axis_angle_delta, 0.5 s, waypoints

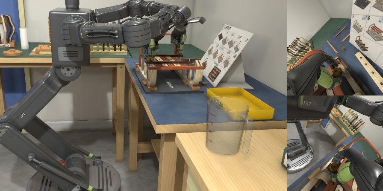R 374 -108 976, 0 0 -100, -33 94 0, 33, tips 14 23 124, 24 71 125, 7 71 126, -10 41 66, -21 39 60. L 572 59 977, 0 0 -100, -17 -99 0, 33, tips 15 -23 124, 24 -72 126, 6 -71 125, -10 -40 66, -21 -39 59. Base. Camera 120 -1477 1264, 16 93 -33, 99 -16 4

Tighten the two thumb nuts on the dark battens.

right position: 0.0 0.1 0.0; rotation: 0.01 0.01 1.00 8.0; gripper: 3.1; thumb: 0.1 0.1 0.0; index: 0.0 0.0 0.0; middle: 0.0 -0.2 0.0; ring: 0.0 0.0 -0.1; little: 0.1 0.0 -0.1
left position: -0.1 0.1 -0.1; rotation: 0.01 0.01 1.00 8.0; gripper: 3.2; thumb: 0.0 0.0 0.0; index: 0.0 0.2 -0.1; middle: 0.0 0.1 0.0; little: 0.0 0.0 0.0
